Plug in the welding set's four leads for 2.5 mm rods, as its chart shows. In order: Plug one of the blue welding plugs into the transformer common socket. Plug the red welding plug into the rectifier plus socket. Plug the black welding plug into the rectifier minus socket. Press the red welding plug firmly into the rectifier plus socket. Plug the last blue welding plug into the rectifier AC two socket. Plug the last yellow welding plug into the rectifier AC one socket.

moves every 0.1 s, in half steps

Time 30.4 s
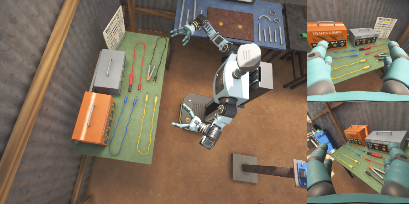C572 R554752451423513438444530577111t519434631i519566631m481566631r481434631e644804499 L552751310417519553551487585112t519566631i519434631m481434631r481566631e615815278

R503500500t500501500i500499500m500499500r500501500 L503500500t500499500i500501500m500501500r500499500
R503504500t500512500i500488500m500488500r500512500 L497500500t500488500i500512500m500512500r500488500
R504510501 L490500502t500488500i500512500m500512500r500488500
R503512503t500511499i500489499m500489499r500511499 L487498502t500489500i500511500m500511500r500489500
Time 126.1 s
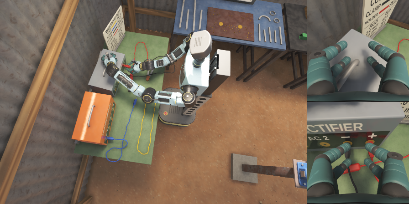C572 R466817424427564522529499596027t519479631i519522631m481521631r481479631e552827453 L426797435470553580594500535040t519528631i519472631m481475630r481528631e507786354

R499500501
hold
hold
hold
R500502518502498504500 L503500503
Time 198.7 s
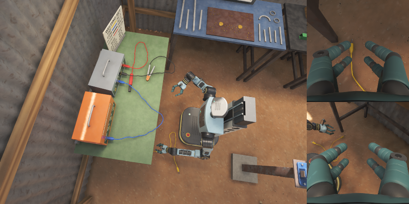C572 R571892401442560446432500573039t519472631i519528631m481528631r481472631e642922444 L538994275432572517524500597027t519521631i519479631m481479631r481521631e649935259

R500546500e499548501 L500546500e501548499
R501546499e499548501 L501548501e500548500
R503546500e499548501 L501546499e501548499
R503548500e500550500 L501548499e500550500
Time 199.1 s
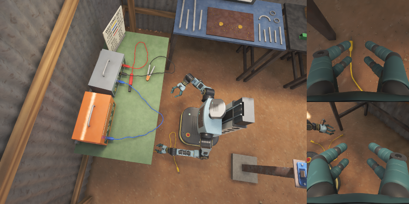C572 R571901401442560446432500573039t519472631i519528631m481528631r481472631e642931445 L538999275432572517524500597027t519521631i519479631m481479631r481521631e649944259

R500548500e500550500 L500548500e500550500
R500546500e499548501 L500548500e500550500
R500544500e497546503 L500544500e500550500
R503536500e490542508 L500536500e503548500
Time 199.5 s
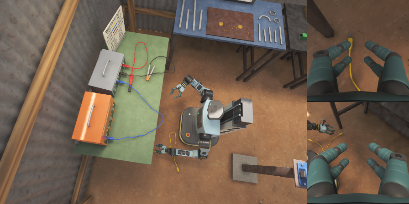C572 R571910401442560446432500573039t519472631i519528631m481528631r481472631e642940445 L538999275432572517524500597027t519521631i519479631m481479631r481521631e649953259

R501524499e492530506 L500524500e503536500
R501512499e495516503 Le501518499
hold
hold
hold
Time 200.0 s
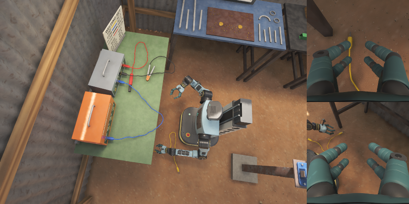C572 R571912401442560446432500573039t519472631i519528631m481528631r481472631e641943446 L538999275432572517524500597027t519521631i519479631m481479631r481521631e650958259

L484512497
L466524493
L447538490
L437548486500498497500
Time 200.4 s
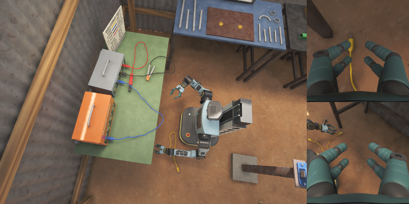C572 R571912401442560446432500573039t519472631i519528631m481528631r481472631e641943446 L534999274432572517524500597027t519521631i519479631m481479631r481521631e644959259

L433558485
L434562487
L443560489499500499500
L456552490
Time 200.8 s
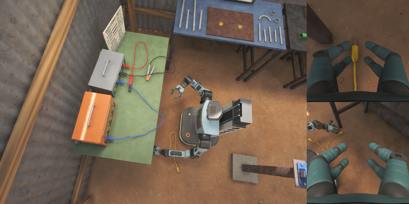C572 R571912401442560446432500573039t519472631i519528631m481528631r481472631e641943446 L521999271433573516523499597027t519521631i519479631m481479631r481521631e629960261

L468540493499500499500
L480528495
L490514496
L496506499
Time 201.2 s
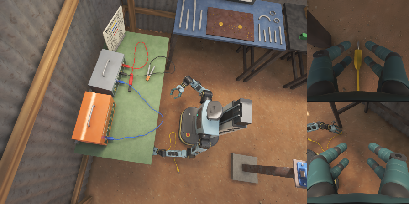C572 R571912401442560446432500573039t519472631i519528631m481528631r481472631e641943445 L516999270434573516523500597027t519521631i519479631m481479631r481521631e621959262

hold
hold
hold
L500512500500502500500
L501526501
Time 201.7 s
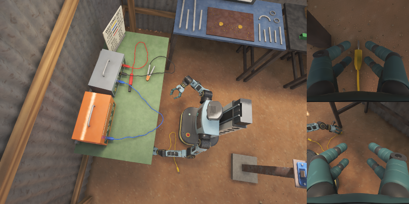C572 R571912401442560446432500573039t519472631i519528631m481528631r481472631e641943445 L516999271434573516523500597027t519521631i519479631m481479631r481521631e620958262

L501536501500504500500
L501536501
L501530499
L501524499
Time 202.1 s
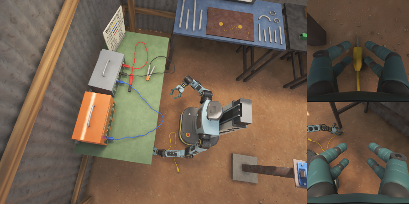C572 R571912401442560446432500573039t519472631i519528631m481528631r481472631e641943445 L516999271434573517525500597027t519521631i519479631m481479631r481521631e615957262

L501516499
L499512499
hold
Lm500499501
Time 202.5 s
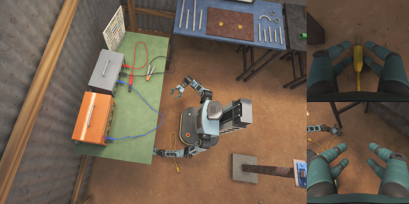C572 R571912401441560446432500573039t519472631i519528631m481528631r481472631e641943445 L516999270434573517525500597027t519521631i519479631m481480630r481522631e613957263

hold
L501504501m500498501
Lr500498501
Lm500497502
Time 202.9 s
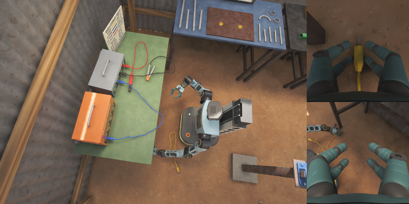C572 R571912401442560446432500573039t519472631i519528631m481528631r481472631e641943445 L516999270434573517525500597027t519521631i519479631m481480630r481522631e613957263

hold
L501502501m500497502r500498501
L501498501m500496501
Lr500497500
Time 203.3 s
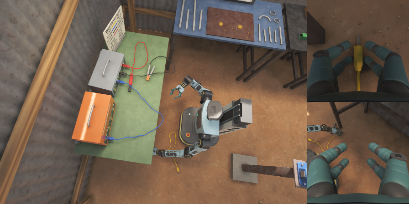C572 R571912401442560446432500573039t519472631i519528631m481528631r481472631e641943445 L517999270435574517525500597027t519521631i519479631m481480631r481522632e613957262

Lm500496501
hold
Lm500497501
Lr500500499
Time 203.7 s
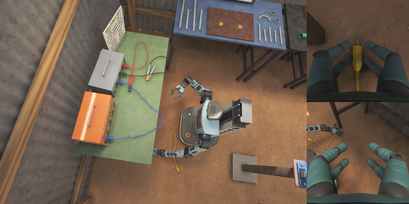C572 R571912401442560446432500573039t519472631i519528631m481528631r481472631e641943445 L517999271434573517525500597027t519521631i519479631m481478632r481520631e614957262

Lr500501499
Lm500499500r500485498
Lr500476490
Lm500508499r500477489
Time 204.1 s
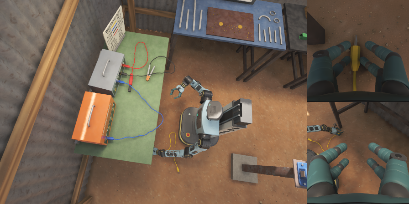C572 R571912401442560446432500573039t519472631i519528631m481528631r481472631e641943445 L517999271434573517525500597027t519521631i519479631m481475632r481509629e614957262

Lm500519496r500477487
Lr500479486
Lr500479486
Lm500521495
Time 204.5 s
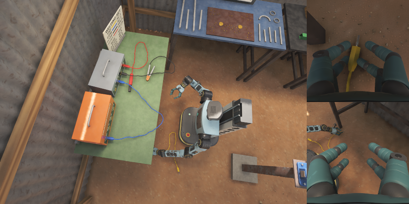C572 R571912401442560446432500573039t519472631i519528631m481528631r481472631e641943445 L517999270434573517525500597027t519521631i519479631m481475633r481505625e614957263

hold
Lm500522494r500482489
hold
hold
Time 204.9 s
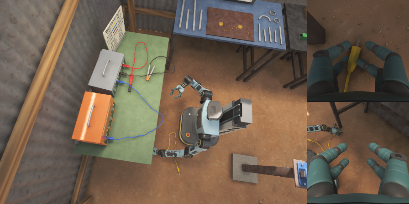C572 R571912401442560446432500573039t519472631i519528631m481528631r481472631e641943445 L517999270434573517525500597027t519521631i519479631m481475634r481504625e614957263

L499500499500502500500m500512497r500490495
L499500499500504500500m500501500r500499500
L498500496501510501500m500499500r500501500
L501500493501514501500m500499500
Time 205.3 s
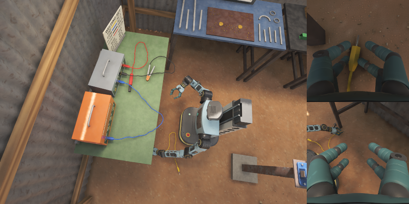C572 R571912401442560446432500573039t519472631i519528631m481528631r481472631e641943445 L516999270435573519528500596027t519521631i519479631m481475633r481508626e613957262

L501500490501514501500
L501500490500514500500
L500498492500510500500
L500498494500508500500m500497501r500496498
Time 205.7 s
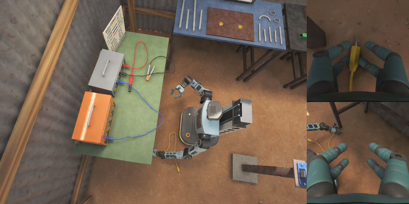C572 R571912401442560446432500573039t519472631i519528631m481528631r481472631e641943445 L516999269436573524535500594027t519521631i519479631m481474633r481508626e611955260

Lr500495497
hold
Lm500499500r500496498
hold
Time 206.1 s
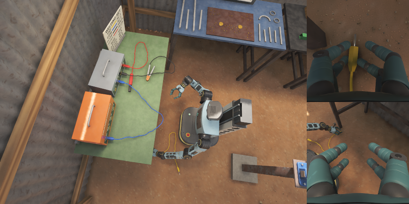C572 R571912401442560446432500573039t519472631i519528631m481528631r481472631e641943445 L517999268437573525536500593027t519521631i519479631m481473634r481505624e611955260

Lr500497499
hold
hold
Lm500507496r500517503
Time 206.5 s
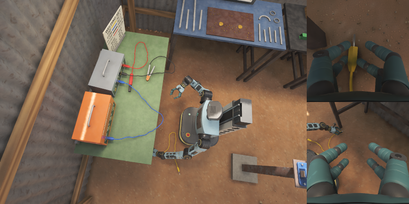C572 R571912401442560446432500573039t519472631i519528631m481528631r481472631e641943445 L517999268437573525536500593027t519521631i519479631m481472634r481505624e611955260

Lr500516502
Lr500516502
Lr500514501
Lr500506501
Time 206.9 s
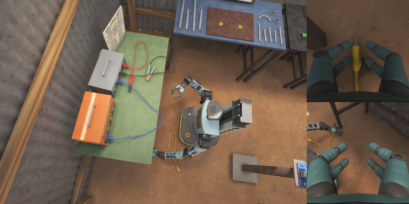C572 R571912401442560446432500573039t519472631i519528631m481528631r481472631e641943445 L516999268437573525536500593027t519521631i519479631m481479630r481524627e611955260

Lr500502501
Lr500498501
hold
Lr500499500
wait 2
L497500497
L496502496
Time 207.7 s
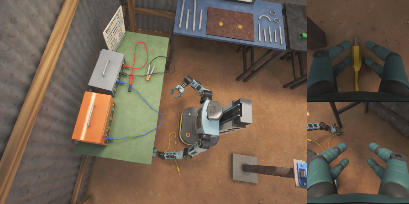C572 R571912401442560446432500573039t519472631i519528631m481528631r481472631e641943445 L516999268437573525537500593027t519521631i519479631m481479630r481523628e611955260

Lr500500501
L499500499r500500502
Lr500499502
Lr500499502
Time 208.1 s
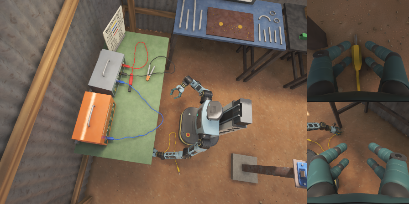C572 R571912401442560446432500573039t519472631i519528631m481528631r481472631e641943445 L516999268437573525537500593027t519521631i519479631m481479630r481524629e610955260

hold
hold
Lm500516498r500486501
Lm500523490r500476491
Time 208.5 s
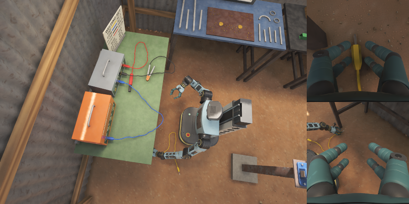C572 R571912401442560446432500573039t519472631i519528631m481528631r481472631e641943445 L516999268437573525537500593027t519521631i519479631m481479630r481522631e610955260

Lm500523489r500476490
Lm500523488r500476489
hold
Lr500477489
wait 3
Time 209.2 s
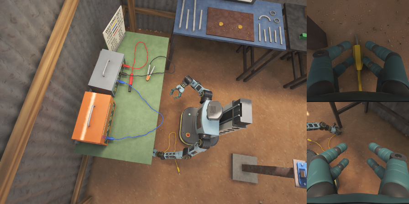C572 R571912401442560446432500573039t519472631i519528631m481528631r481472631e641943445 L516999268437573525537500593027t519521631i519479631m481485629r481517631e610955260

L501480499e514498475
L504460498
L513434501503498503500
L523414507503496505500
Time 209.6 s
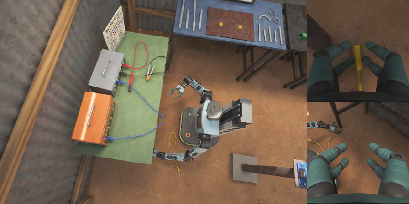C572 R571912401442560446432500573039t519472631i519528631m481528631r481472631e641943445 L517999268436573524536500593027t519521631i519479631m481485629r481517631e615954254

L532396510503494508500
L542384511505494510500
L547380510505492512500
L550378510505492512500
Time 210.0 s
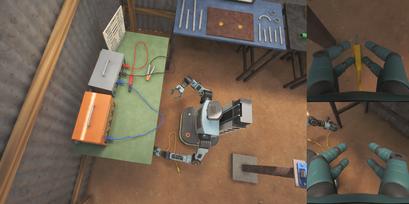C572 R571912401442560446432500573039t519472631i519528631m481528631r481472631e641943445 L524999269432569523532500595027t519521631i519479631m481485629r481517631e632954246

L550380510504492514500
L550380510505492515500
L547380510505492515500
L543382512505494515500
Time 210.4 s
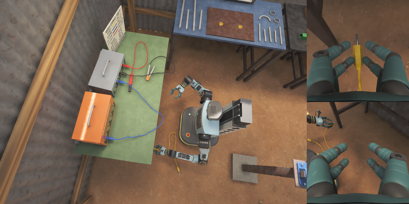C572 R571912401442560446432500573039t519472631i519528631m481528631r481472631e641943445 L533993272424562521527500596027t519521631i519479631m481486629r481517631e648952246

L534392509504496514500
L527404508502496513500
L519424506502498510500
L512444505502498507500
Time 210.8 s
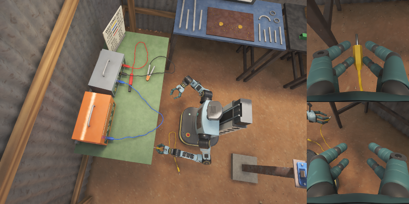C572 R571912401442560446432500573039t519472631i519528631m481528631r481472631e641943445 L538977273420556520525500597027t519521631i519479631m481486629r481517631e657950247

L503468503502500504500e505494494
L501486501
hold
hold
hold
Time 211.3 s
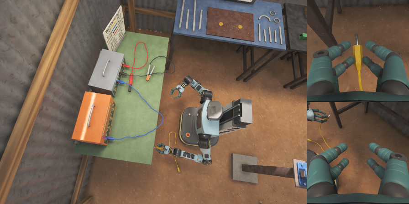C572 R571912401442560446432500573039t519472631i519528631m481528631r481472631e641943445 L538974274419555521525500597027t519521631i519479631m481486629r481517631e658949247

R501498501 L500496500
R501492501 L500492500
R500486500e500486500 L500486500e500488500
R501478499e501478499 L501478499e500476500
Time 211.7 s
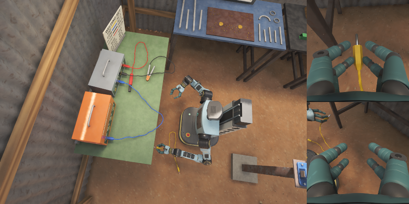C572 R571910401442560446432500573039t519472631i519528631m481528631r481472631e641942446 L538973274419555521525500597027t519521631i519479631m481486629r481517631e657949247

R501470499e504470498 L501470499e501466499
R503464500e501464499 L501464499e500462500
R501456501e500458500 L500456500e500456500
R500448500e499450501 L500448500e500452500
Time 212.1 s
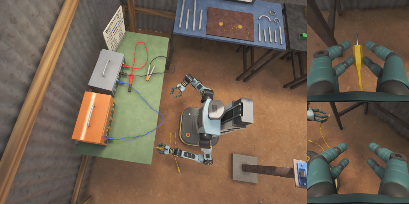C572 R571904401442560446432500573039t519472631i519528631m481528631r481472631e641936446 L538966273419555521525500597027t519521631i519479631m481486629r481517631e657942247

R501442499e496444504 L501442501e500448500
R501436499e492440506 L500436500e499448499
R503438500e493444505 L500438500e499448499
R501446501e499448501 L500444500e500448500
